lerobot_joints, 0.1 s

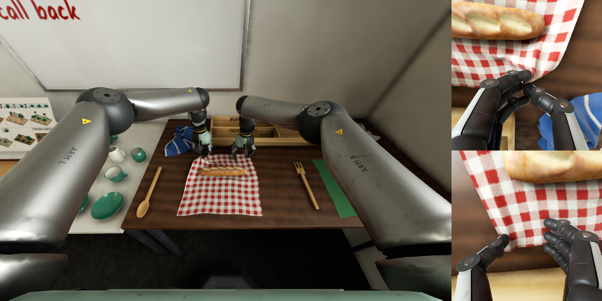R joints 94 2 -122 47 -66 25 48, 676 -86 18, 0 3 -100, -1 100 3, 53, tips 0 -36 144, 23 35 147, 0 35 147, -23 35 146. L joints 99 8 -121 57 -69 23 51, 662 115 52, 0 0 -100, 0 100 0, 0, tips 0 3 142, 23 -2 143, 0 -12 147, -23 -2 143. Torso joints 686. Base. Head 0 46. Camera 136 0 614, 69 0 -72, 0 -100 0
{"right_j1.pos": 93.8, "right_j2.pos": 2.0, "right_j3.pos": -122.3, "right_j4.pos": 46.5, "right_j5.pos": -66.2, "right_j6.pos": 25.5, "right_j7.pos": 48.5, "right_grip.pos": 42, "right_thumb_x.pos": 0.0, "right_thumb_y.pos": -36.3, "right_thumb_z.pos": 144.4, "right_index_x.pos": 23.0, "right_index_y.pos": 34.7, "right_index_z.pos": 146.7, "right_middle_x.pos": 0.0, "right_middle_y.pos": 34.8, "right_middle_z.pos": 146.6, "right_ring_x.pos": -23.0, "right_ring_y.pos": 34.7, "right_ring_z.pos": 146.5, "left_j1.pos": 98.8, "left_j2.pos": 7.8, "left_j3.pos": -120.9, "left_j4.pos": 56.9, "left_j5.pos": -69.1, "left_j6.pos": 22.9, "left_j7.pos": 51.2, "left_grip.pos": 0, "left_thumb_x.pos": 0.0, "left_thumb_y.pos": 3.3, "left_thumb_z.pos": 142.0, "left_index_x.pos": 23.0, "left_index_y.pos": -1.8, "left_index_z.pos": 143.4, "left_middle_x.pos": 0.0, "left_middle_y.pos": -12.5, "left_middle_z.pos": 147.3, "left_ring_x.pos": -23.0, "left_ring_y.pos": -1.6, "left_ring_z.pos": 143.2, "t1.pos": 686.1, "forward.pos": 0.0, "left.pos": 0.0, "turn_left.pos": 0.0, "pan.pos": 0.0, "tilt.pos": 45.8}

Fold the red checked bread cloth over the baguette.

{"right_j1.pos": 93.5, "right_j2.pos": 2.1, "right_j3.pos": -122.2, "right_j4.pos": 46.5, "right_j5.pos": -65.8, "right_j6.pos": 25.6, "right_j7.pos": 48.4, "right_grip.pos": 37, "right_thumb_x.pos": 0.0, "right_thumb_y.pos": -32.3, "right_thumb_z.pos": 145.4, "right_index_x.pos": 23.0, "right_index_y.pos": 29.7, "right_index_z.pos": 146.7, "right_middle_x.pos": 0.0, "right_middle_y.pos": 29.8, "right_middle_z.pos": 146.6, "right_ring_x.pos": -23.0, "right_ring_y.pos": 29.7, "right_ring_z.pos": 146.5, "left_j1.pos": 98.7, "left_j2.pos": 7.6, "left_j3.pos": -120.8, "left_j4.pos": 56.9, "left_j5.pos": -69.1, "left_j6.pos": 22.9, "left_j7.pos": 51.3, "left_grip.pos": 0, "left_thumb_x.pos": 0.0, "left_thumb_y.pos": -5.3, "left_thumb_z.pos": 137.5, "left_index_x.pos": 23.0, "left_index_y.pos": -1.2, "left_index_z.pos": 143.1, "left_middle_x.pos": 0.0, "left_middle_y.pos": -0.9, "left_middle_z.pos": 143.1, "left_ring_x.pos": -23.0, "left_ring_y.pos": -1.4, "left_ring_z.pos": 143.3, "t1.pos": 685.9, "forward.pos": 0.0, "left.pos": 0.1, "turn_left.pos": 0.0, "pan.pos": 0.0, "tilt.pos": 45.8}
